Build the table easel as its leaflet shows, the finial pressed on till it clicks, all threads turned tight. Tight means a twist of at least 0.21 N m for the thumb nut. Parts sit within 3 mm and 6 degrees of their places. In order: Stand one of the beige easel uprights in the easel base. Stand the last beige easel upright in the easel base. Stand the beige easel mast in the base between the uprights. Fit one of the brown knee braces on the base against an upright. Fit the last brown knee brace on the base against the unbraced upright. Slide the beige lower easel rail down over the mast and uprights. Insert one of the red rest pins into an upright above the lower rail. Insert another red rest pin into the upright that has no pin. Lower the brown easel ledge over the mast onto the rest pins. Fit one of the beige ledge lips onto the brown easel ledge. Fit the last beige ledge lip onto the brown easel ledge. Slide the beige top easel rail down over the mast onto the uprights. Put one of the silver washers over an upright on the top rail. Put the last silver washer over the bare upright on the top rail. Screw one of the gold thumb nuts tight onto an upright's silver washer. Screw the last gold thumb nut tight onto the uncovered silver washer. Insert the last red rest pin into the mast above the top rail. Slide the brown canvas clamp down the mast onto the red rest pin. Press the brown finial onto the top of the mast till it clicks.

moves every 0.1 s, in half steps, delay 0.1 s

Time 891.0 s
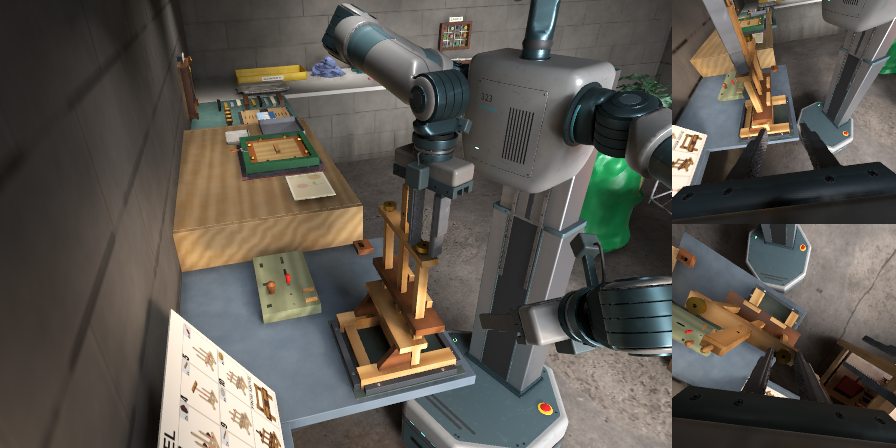C531 R540614415499600500577500436037e511536494 L568628385481566573597500526060e662590364

R499498504501360501500
R500498503501358501500
R500500503501358501500
R502498504500358500500
R502500504500358500500
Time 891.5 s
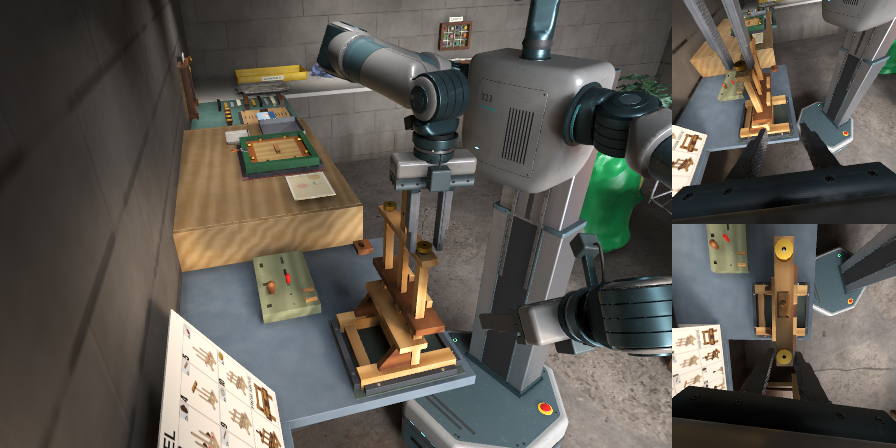C531 R540614415499600500595501532037e508544494 L568628385481566573597500526060e662590364

R502498504500358500500
R502498504501358501500
R500498503501358501500
R500498503501358501500e500522492
R500498503501360501500
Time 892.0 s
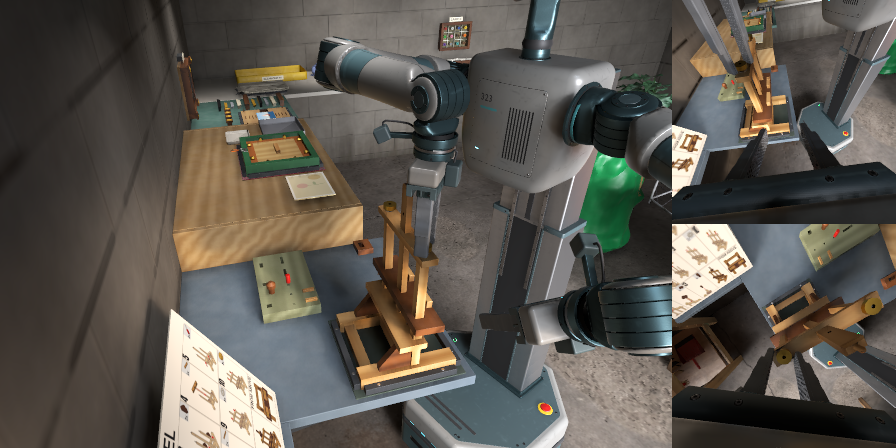C531 R540614415499600499521501598037e506550493 L568628385481566573597500526060e662590364

R500498503501360501500
R502498504501358501500
R502498504501358501500
R502498504500358500500
R500498503501358501500
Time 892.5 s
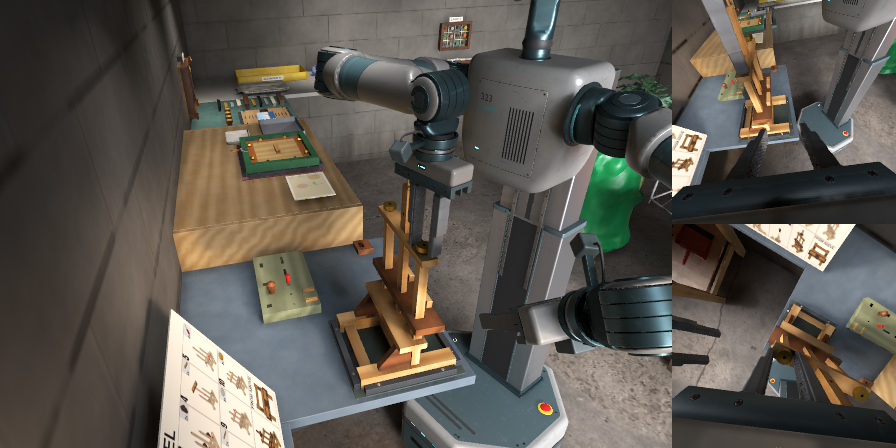C531 R540614415499600499428500569037e505554492 L568628385481566573597500526060e662590364

R500498503501358501500
R500498503501358501500
R502498504501366501500
R502500504501404501500
R502498504500448500500
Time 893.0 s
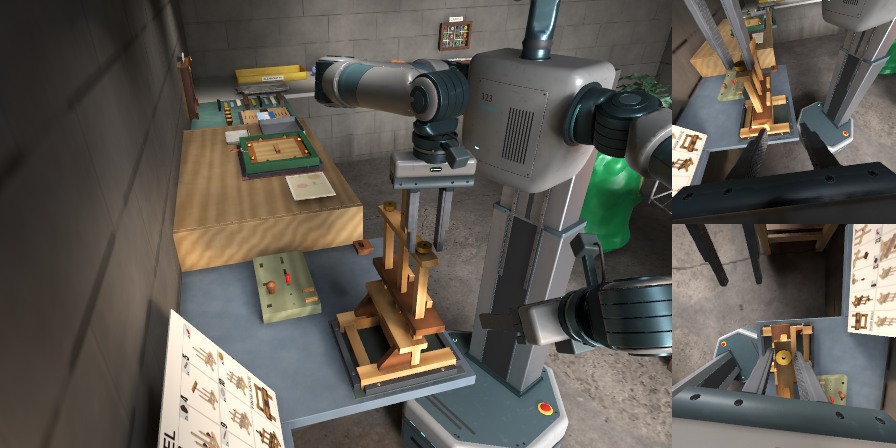C531 R540614415499600499402499480037e505557492 L568628385481566573597500526060e662590364

hold
R500498503500496500463
hold
hold
R502498504
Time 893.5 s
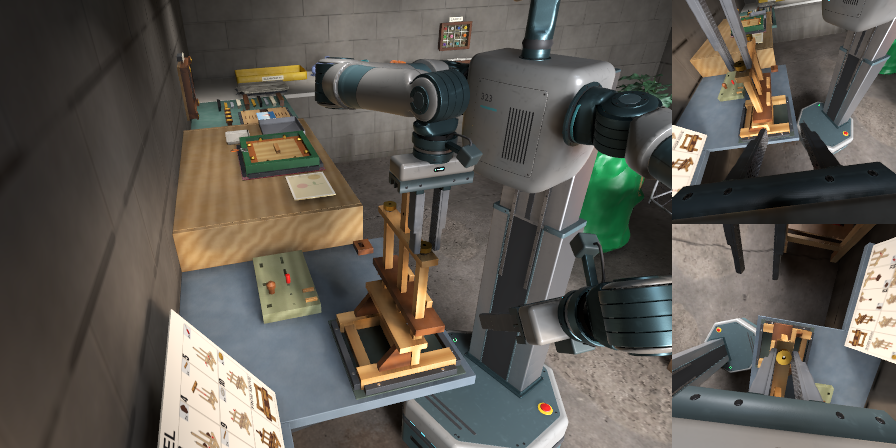C531 R540614415499600500404499472027e505558492 L568628385481566573597500526060e662590364

R502498504500508500500
R502498504500546500500
R500498503500590500500
R500498503499622499500
R502498504499636499500e504480501
R502498504499640499500
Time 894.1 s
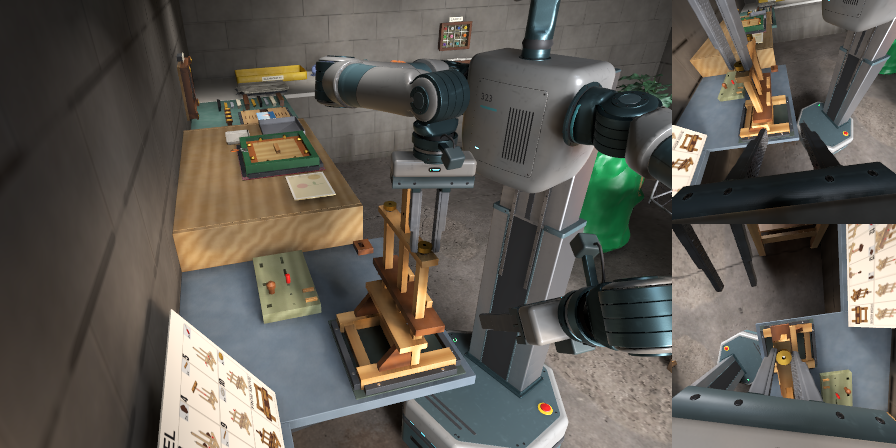C531 R540614415499600500402500522027e505556492 L568628385481566573597500526060e662590364

R502498504500640500500
R500498503500642500500
R500498503500642500500
R500498503499642499500
R502498504497640500500
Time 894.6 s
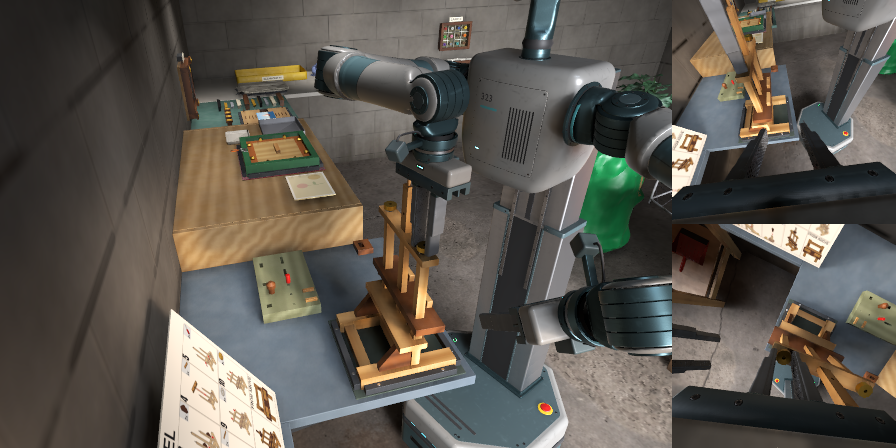C531 R540614415499600500468500595027e505551493 L568628385481566573597500526060e662590364

R502498504500640500500
R500498503500642500500
R500498503499642499500
R502498504499642499500
R502498504499642499500e511472500
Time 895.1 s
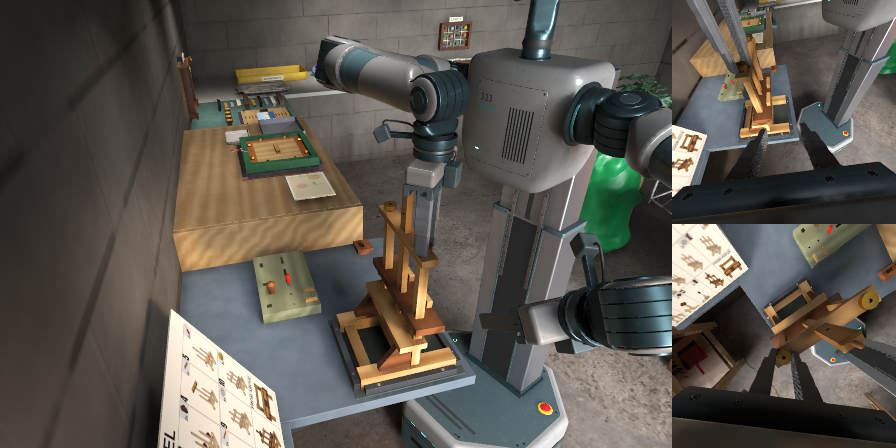C531 R540614415499600500564501577027e506547493 L568628385481566573597500526060e662590364

R502496504499642499500
R500496503499642499500
R500496503500640500500
R501496501500640500500
R503496503500642500500
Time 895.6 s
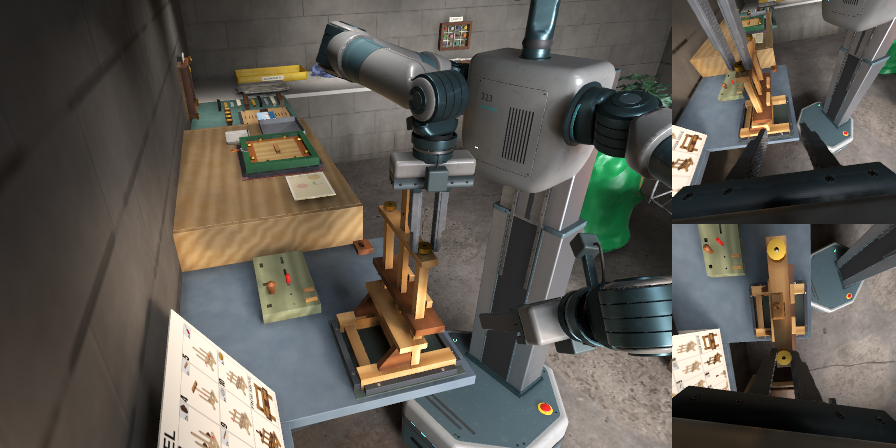C531 R540614415500600500599500485027e509540494 L568628385481566573597500526060e662590364

R502496504499642501500
R502496504499642501500
R500496503499642501500e527462498
R500496503499642499500
R500496503499642499500
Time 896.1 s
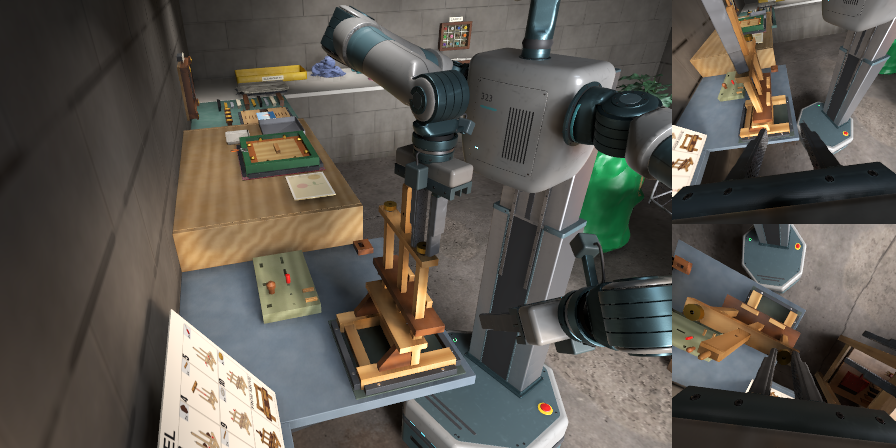C531 R540614415499600500539500408026e513532495 L568628385481566573597500526060e662590364

R500496503499640499500
R500496503500640500500
R502496504500634500500
R502496504500596500500
R502496504500552500500
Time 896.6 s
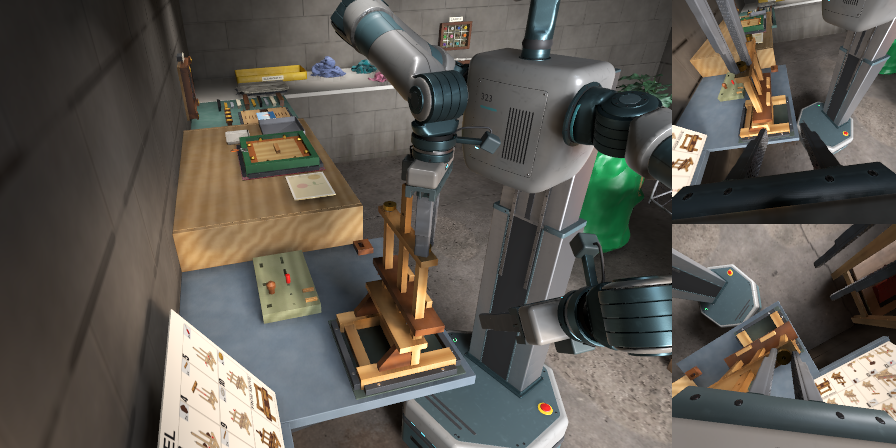C531 R540614415499600499443499418026e518525495 L568628385481566573597500526060e662590364

hold
hold
hold
hold
R502496504500454500511
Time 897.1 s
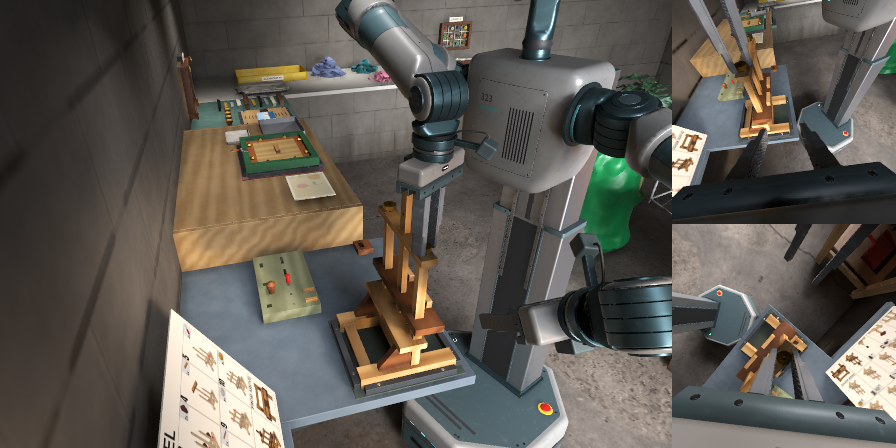C531 R540614415499600499432499427026e519524495 L568628385481566573597500526060e662590364

R502496504501410501500
R499496504501374501500
R499498504501364501500
R499500504500360500500
R502500504500358500500
